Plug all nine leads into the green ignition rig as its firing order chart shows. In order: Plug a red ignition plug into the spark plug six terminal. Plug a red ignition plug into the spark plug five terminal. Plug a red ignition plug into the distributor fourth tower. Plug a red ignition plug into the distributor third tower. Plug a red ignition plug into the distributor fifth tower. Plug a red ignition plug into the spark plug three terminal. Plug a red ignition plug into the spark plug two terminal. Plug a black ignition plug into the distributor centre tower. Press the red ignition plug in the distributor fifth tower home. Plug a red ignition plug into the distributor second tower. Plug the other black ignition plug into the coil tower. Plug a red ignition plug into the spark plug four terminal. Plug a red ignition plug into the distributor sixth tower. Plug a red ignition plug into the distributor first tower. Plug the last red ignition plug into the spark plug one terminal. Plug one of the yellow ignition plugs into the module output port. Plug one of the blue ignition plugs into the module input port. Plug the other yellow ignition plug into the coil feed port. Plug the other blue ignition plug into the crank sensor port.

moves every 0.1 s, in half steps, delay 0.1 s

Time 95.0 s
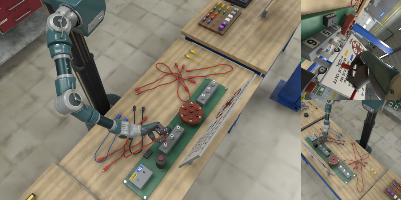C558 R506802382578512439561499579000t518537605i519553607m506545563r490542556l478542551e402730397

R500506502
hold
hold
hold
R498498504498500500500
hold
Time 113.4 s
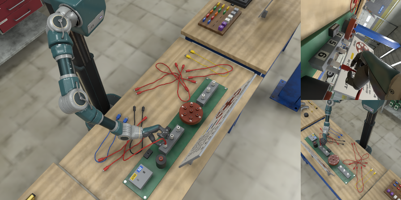C558 R505812383576527441563492577007t517531606i518562607m506543575r490540566l478539559e405732399

R498498504t500499500i500495500
hold
Ri500495500
Ri500495500
Ri500495500
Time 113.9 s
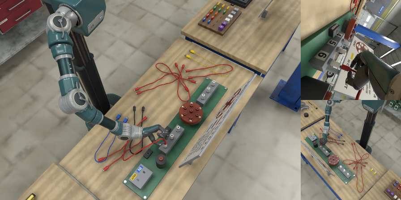C558 R505812383576527441563492577005t517530606i518557608m506543575r490540566l479539559e405732399

Ri500495500
Rt500502499i500499499
Rt501508497i501495496m500500498r500500498l500501498
Rt502514493i503490492m500500497r500500497l501500497
Rt501514494i502489493m500500497r500500497l501501497
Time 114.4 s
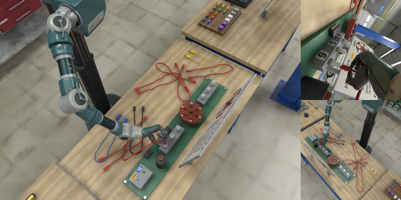C558 R505812383576527441563492577001t517532606i519553607m506543574r490540566l478539559e405732399

Rt501511495i502490495m500500497r500500497l501501497
Rt501509496i502491496m500500497r500500497
Rt501510496i501490495m500500497r500500497l500500498
Rt501511495i502489494m500500497r500500497l500500498
Rm500500497l500500498
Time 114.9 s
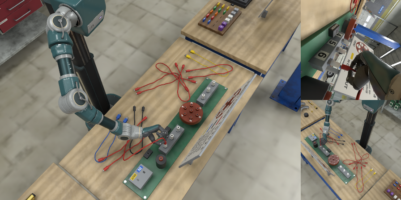C558 R505812383576527441563492577000t517535606i519553608m507544569r490540561l479540555e405732399

Rt501514493i501487492m500500497r500501497l500501498
Rm500500497l500501498
Rt502514492i502486491m500500497
Rt502515492m500501498r500501499l500501499
Rt502516491i503485490
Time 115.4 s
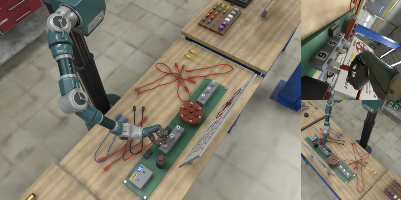C558 R505812383576527441563492577000t517535606i519552608m507544564r490541557l478541551e405732399

Rt502517490i503484489m500501499r499501499
R500500502t503519489i504483488r499501499
R500502500
R500504500502500498500
R498508500504500498500
R498512500504500498500
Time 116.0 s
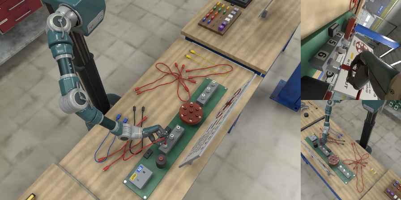C558 R506812383576527441563490577000t517535606i519552608m507545563r490543556l478542551e405732399

R496518500504500498500
R494524500504500498500
R494528502
R492528504500500500500
R492526502500500502500
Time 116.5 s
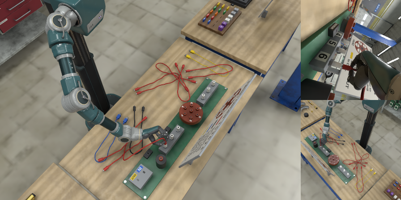C558 R506813383577526442562485577000t514537604i519553608m507545563r490543556l478542551e407735401

hold
hold
R494512502496500506500
R494502502494500506500
R496498502494500504500
